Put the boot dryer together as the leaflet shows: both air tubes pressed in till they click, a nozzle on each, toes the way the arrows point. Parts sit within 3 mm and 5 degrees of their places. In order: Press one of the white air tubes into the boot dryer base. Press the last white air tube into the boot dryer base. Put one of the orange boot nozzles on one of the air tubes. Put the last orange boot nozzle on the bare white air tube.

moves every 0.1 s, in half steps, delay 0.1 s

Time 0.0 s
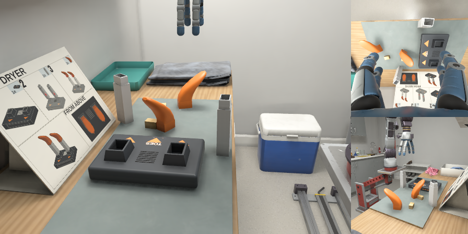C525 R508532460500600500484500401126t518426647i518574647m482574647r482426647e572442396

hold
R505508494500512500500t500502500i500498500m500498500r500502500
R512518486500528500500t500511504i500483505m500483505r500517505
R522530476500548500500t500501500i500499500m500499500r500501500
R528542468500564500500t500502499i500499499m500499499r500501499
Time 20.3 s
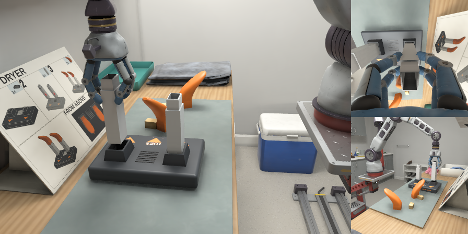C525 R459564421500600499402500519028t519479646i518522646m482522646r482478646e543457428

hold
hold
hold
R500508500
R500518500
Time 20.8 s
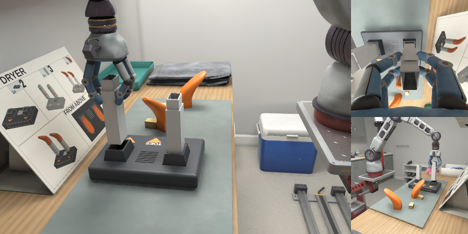C525 R459564421500600499402500519028t519479646i518522646m482522646r482478646e542458428

R502524499
R502524499
R500528500
R500534500
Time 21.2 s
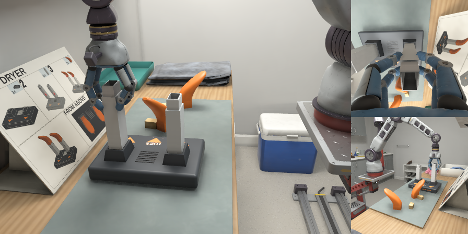C525 R460569420500600499402500519028t519479646i518522646m482522646r482478646e541459428

R500536500
R500534500
R500522500
Rr500531486
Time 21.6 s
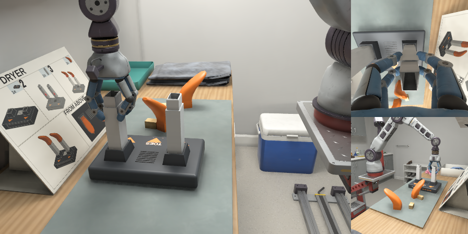C525 R459575420499600499402499519028t519479646i518522646m482522646r482479646e538461428

R501514502500498500500
hold
R501514502500500500500
R502512499
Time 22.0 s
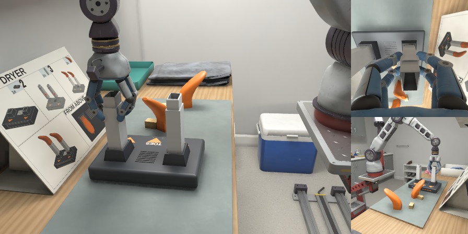C525 R459575420499600499402499518028t519479646i518522646m482522646r482478646e538461428

R502504499
R500498500
R501496502
hold
hold
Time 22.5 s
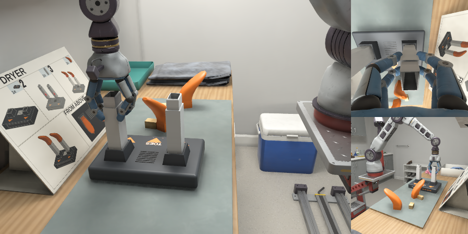C525 R459575420499600499402499519028t519479646i518522646m482522646r482479646e539461428

Rt500511496i500483494m500483494r500516495
Rt500499500i500499500m500499500r500501500
Ri500501500m500501500r500499500
R500498500
Rt500500499
Rt500499500i500500499m500500499r500499500
Rt500495500i500504500m500504500r500496500
Rt500491501i500509500m500509500r500491500
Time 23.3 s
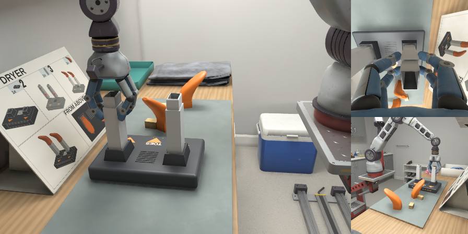C525 R459574420499600499402499519033t519476646i518525646m482525646r482476646e539460428

Rt500491500i500509500m500509500r500491500
Ri500506500
hold
hold
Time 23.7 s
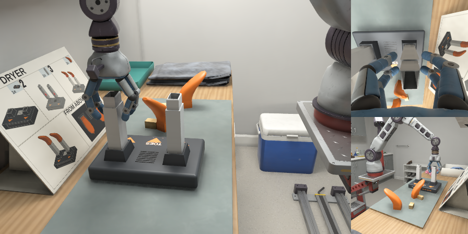C525 R459574421499600499402499519052t519466646i518534646m482534646r482467646e539460428

R500488500t499497500i500503500m500502500r500497500
R500464500m500502500
R504436505500494500500t500497500i500503500m500503500r500496500
R507414512500484500500t500494500i500506500m500506500r500494500
R515416529500460500500t500497500i500503500m500504500r500497500
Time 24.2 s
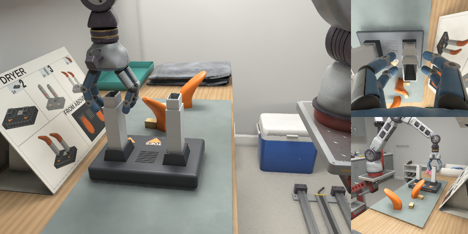C525 R460566421499600499401499516058t518463646i518537646m482536646r482463646e544456429

R525438552502432499500t500495500i500505500m500506500r500495500
R534470567502410499500t500498500i500502500m500502500r500498500
R536494573502402499500t500495500i500505500m500505500r500495500
R536512573502400499500t500498500i500503500m500502500r500497500
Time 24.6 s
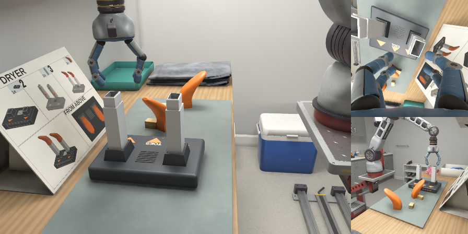C525 R464555430499600499403499475067t518458646i518541646m482541646r482459646e550452432

R536522573502400499500t500495500i500505500m500505500r500495500
R538526572500398500500t500498500i500502500m500502500r500497500
R538530572500398500500t500497500i500504500m500504500r500496500
R536530573502400499500i500502500m500502500
